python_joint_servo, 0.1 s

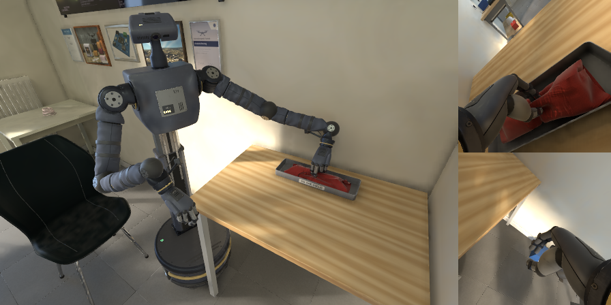R joints 18 25 -22 114 28 -82 8, 511 -154 118, 0 0 -100, 91 40 0, 20, tips 15 29 124, 24 64 125, 7 65 125, -10 40 66, -21 39 59. L joints 46 41 -14 34 70 -88 -98, 547 502 44, -4 8 -100, -35 93 9, 14, tips 14 -29 126, 24 -57 126, 6 -58 126, -10 -43 56, -22 -41 51. Torso joints 811. Base. Camera 1086 -320 734, -73 45 -52, 55 83 -6
right.servo_j([0.316, 0.428, -0.385, 1.995, 0.485, -1.439, 0.148])
right.gripper.move(0.020)
right.move_thumb(0.015, 0.029, 0.124)
right.move_index(0.024, 0.064, 0.125)
right.move_middle(0.007, 0.065, 0.125)
right.move_ring(-0.010, 0.040, 0.066)
right.move_little(-0.021, 0.039, 0.059)
left.servo_j([0.795, 0.720, -0.245, 0.589, 1.227, -1.531, -1.716])
left.gripper.move(0.014)
left.move_thumb(0.014, -0.029, 0.126)
left.move_index(0.024, -0.057, 0.126)
left.move_middle(0.006, -0.058, 0.126)
left.move_ring(-0.010, -0.043, 0.056)
left.move_little(-0.022, -0.041, 0.051)
torso.move(0.811)
base.move(0.000, 0.000, 0.000)

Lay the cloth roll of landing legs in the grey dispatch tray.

right.servo_j([0.316, 0.428, -0.384, 1.996, 0.485, -1.439, 0.149])
right.move_ring(-0.010, 0.041, 0.066)
right.move_little(-0.021, 0.039, 0.060)
left.servo_j([0.789, 0.721, -0.244, 0.593, 1.228, -1.528, -1.717])
left.gripper.move(0.001)
left.move_thumb(0.017, -0.059, 0.116)
left.move_index(0.022, -0.043, 0.121)
left.move_middle(0.005, -0.045, 0.120)
left.move_ring(-0.011, -0.042, 0.056)
left.move_little(-0.021, -0.041, 0.052)
